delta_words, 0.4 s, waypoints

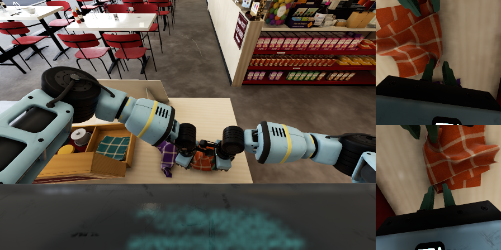R 117 587 241, -15 99 0, 5 1 100, 22. L 6 588 248, 6 100 -2, -46 1 -89, 22. Base. Head 0 52. Camera 623, 0 78 62, 100 0 0

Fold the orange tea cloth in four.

R right 9 up 39 away 3 tipright 1 L left 2 up 39 cw 5 B500500500 E499500
